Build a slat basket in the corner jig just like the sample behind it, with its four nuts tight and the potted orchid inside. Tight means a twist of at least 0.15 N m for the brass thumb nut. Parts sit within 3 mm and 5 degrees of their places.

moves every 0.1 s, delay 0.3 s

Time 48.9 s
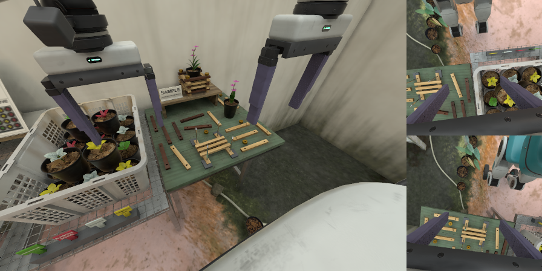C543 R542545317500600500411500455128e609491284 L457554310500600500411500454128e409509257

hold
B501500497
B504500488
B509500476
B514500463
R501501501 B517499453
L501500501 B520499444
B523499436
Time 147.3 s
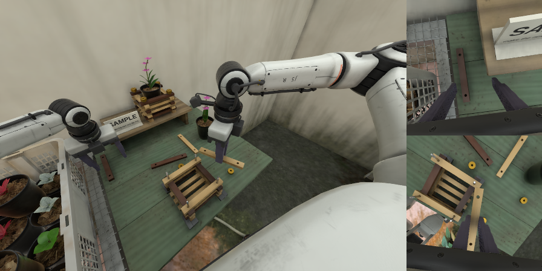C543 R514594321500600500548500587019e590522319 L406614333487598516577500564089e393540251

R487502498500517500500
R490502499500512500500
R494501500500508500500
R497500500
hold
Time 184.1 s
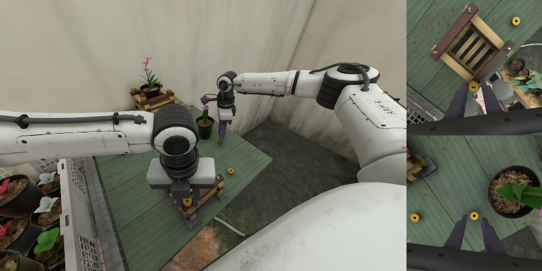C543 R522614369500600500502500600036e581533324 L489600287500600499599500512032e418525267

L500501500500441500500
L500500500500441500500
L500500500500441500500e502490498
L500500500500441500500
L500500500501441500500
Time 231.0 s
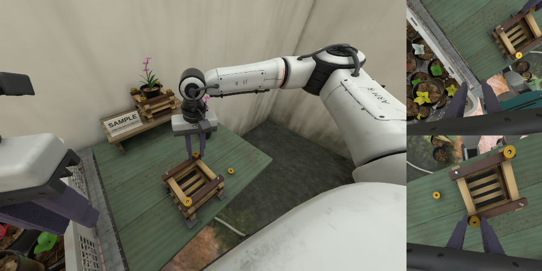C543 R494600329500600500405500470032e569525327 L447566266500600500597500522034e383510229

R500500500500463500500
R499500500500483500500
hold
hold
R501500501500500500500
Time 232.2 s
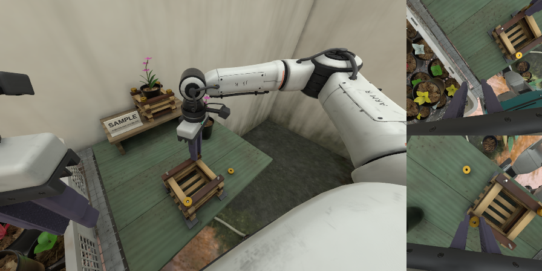C543 R494600329499600500453500412023e569527327 L447566266500600500597500522034e383510229

R501500501500559500500
R501500501500560500500
R501501501500560500500e499496500
R501501501500559500500
R501501501500559500500e500494499
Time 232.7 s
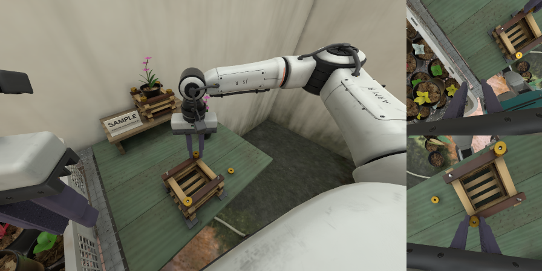C543 R493600329500600500400500504023e569524326 L447566266500600500597500522034e383510229

R502501501500560500500
R502500501500560500500
R502500500500559500500e501495499
R502501500500559500500
R502501500500560500500
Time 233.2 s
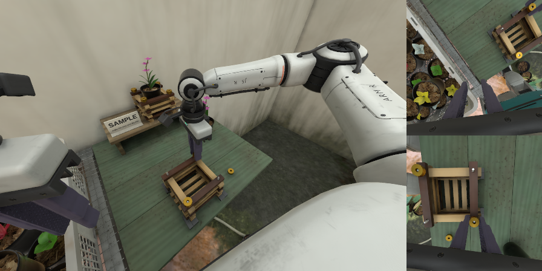C543 R493600329500600500460500592023e568522326 L447566266500600500597500522034e383510229

R502501500500560500500e500492498
R502501500500559500500
R502501500500559500500
R501501500500559500500
R501500499500559500500
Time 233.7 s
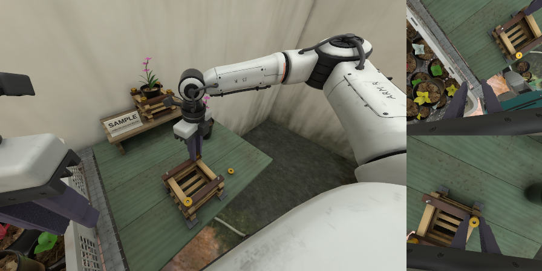C543 R493600329500600500566500575023e568520326 L447566266500600500597500522034e383510229

R501500500499559500500e499492498
R501501500499559500500
R501501500500560500500
R501501500500557500515
R501500500500543500509
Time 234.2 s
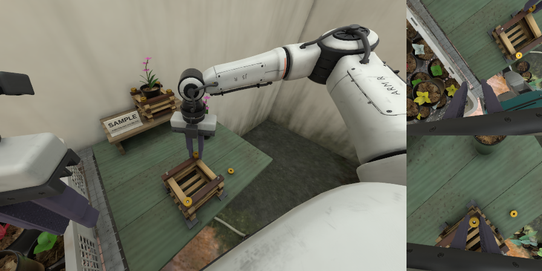C543 R493600329500600500596500474023e567516325 L447566266500600500597500522034e383510229

R501500500500526500500
R500500500500507500500
R499500500500490500500
R499500500500468500500e500500500
R500500500500450500500
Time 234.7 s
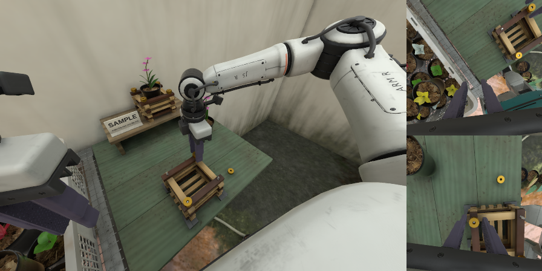C543 R494600329500600500542500409033e566514324 L447566266500600500597500522034e383510229

R500500500500442500500
R500500500500441500500
R500500500500441500500
R500500500500441500500e502504501
R500500500500441500500
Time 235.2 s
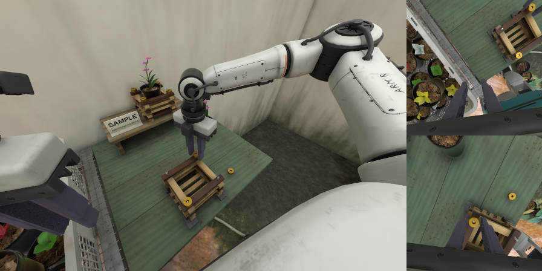C543 R494600329500600500588500453032e567516325 L447566266500600500597500522034e383510229

R500500500500440500500
R500501500500440500500
R500500500500441501500e501505501
R500500500500441500500
R500500500500441500500
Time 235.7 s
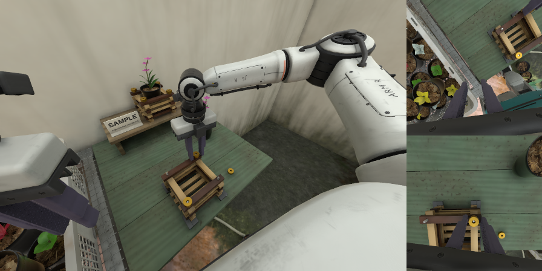C543 R494600329500600500580500559032e567519326 L447566266500600500597500522034e383510229

R500500500500441500500e502502500
R500500500500441500500
R500500500500441500500
R500500500500441500500
R500500500500441500500
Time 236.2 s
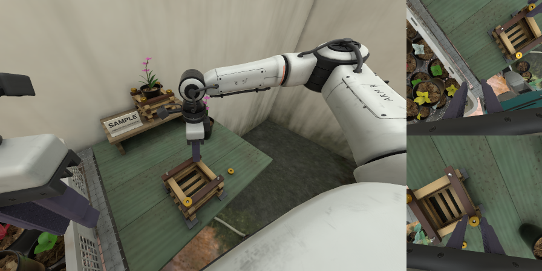C543 R494601329500600500481500598032e568522326 L447566266500600500597500522034e383510229

R500500500500440500500e500500500
R500501500500440500500
R500500500500441500500
R500500500500441499500
R500499500501441500500
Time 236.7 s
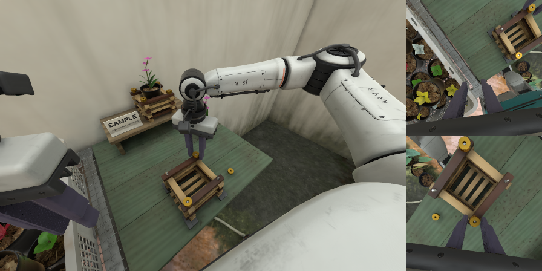C543 R494601329500600500403500525032e569524326 L447566266500600500597500522034e383510229

R500500500501441500500e501501500
R500500500500445500468
R499500500500463500500
R500501500500483500500
R501500500500494500500
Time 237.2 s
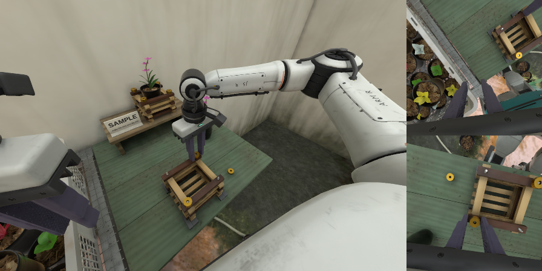C543 R494601329500600500435500424032e569526327 L447566266500600500597500522034e383510229

hold
hold
hold
hold
R501500500500525499500
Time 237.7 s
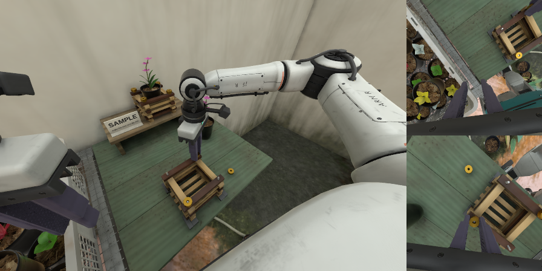C543 R494601329499600500466500406024e569527327 L447566266500600500597500522034e383510229

R501500500500550499500
R501500501500559500500e500494499
R501500501500560500500
R501500501500560500500
R501500501500560500500
R501500501500560500500e500494499
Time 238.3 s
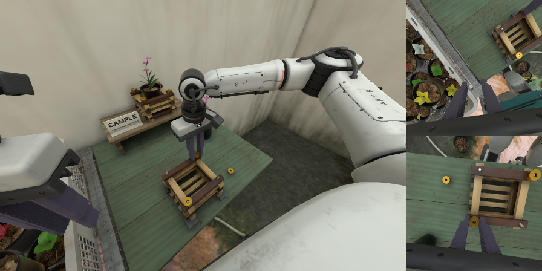C543 R493600329500600500414500450024e569526327 L447566266500600500597500522034e383510229

R501500501500560500500
R501500501500560500500
R501500501500560500500
R501500500500560500500e500494499
R501500500500560500500
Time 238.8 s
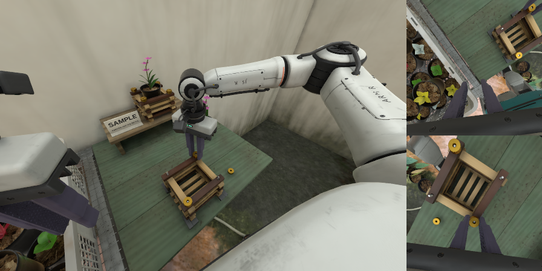C543 R493600329500600500417500556024e568524326 L447566266500600500597500522034e383510229

R501500500500560500500
R502500500500560500500
R502500500500560500500e500494499
R502500500500560500500
R501500500500560500500
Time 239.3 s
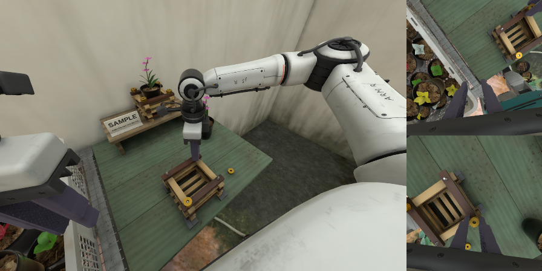C543 R493600329500600500515500599024e568522326 L447566266500600500597500522034e383510229

R501500500500559500500e499492498
R501500500499559500500
R501500500499560500500
R501500500500560500500
R501500500500559500500e499492498
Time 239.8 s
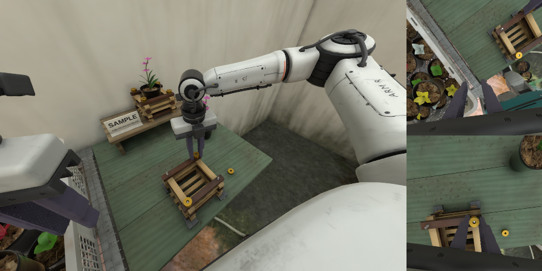C543 R493601329500600500596500529024e567519326 L447566266500600500597500522034e383510229

R501500500500559500500
R501500500500557500515
R501500500500543500508
R501500500500526500500
R501500500500508500500
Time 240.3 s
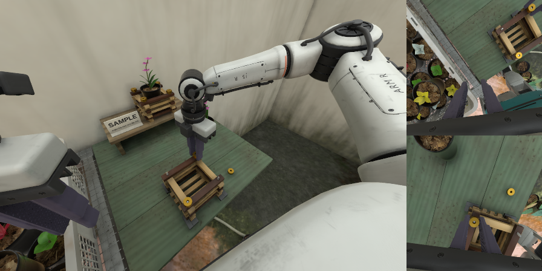C543 R493601329500600500568500426024e567516325 L447566266500600500597500522034e383510229

R501500500500490500500
R500500500500467500500e500500500
R499500500500450500500
R499500500500442500500
R500500500500441500500
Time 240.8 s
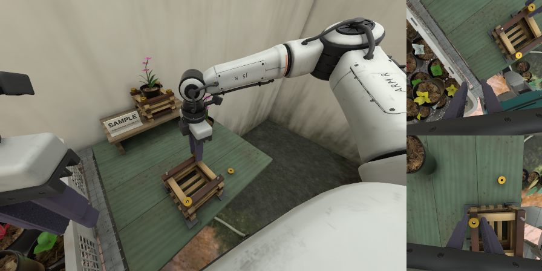C543 R494601329500600500553500415032e567515324 L447566266500600500597500522034e383510229

R500500500500441500500
R500500500500441500500
R500500500500441500500e501504501
R500500500500441500500
R500500500501440500500
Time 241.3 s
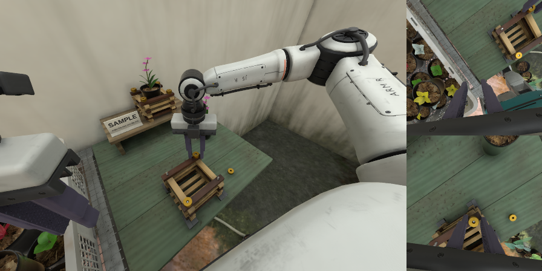C543 R494601329500600500600500507032e567518325 L447566266500600500597500522034e383510229

R500500501500440500500e502505501
R500500500500441500500
R500500500500441500500
R500500500500441500500e502502500
R500500500500441500500
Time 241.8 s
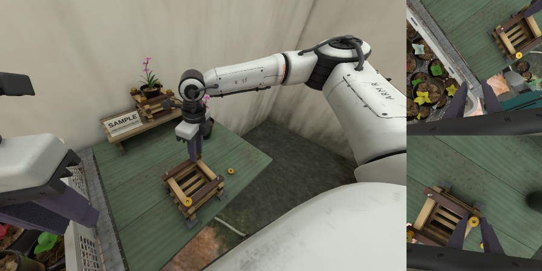C543 R494601329500600500536500593032e568521326 L447566266500600500597500522034e383510229

R500500500500441500500
R500500500500441500500
R500500500500441500500e500501500
R500500500500441500500
R500500500500440500500
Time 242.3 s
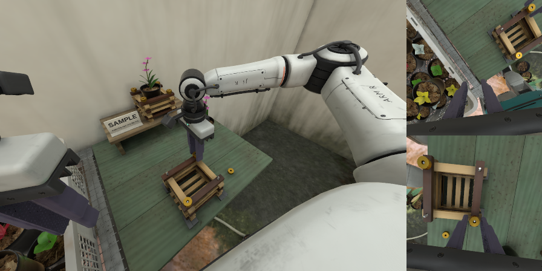C543 R494601329500600500432500573032e568523326 L447566266500600500597500522034e383510229

R500500500500440499500
R500501500501441499500
R499500500501441500500e501500500
R500500500500441500500
R500500500500445500468
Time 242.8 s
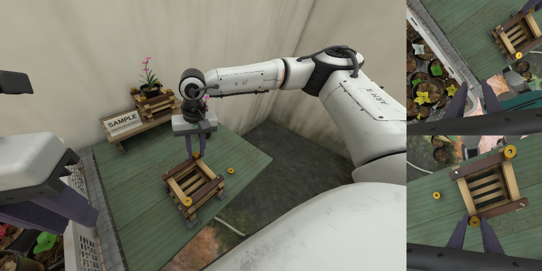C543 R494600329500600500405500470032e568525327 L447566266500600500597500522034e383510229

R501500500500463500500
R501500500500483500500
R500500500500494500500
hold
hold
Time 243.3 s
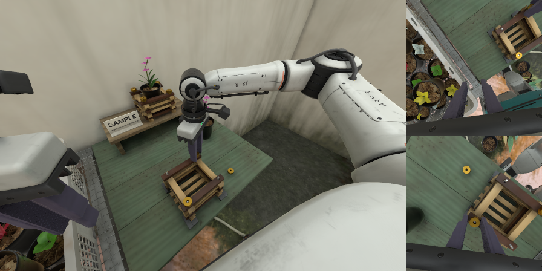C543 R494600329499600500464500407032e569527327 L447566266500600500597500522034e383510229

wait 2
R500500501500525500500
R500500501500550500500e498496500
R500500501500559500500
R500500501500560500500
R500500501500560500500e499495499
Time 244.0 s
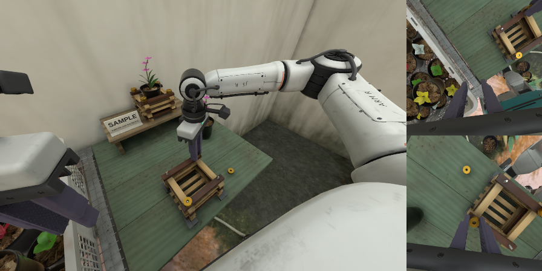C543 R494600329500600500453500412024e569527327 L447566266500600500597500522034e383510229

R501500502500560500500
R501500502500560500500
R501500502500561500500e501494499
R501500501500561500500
R501500501500560500500
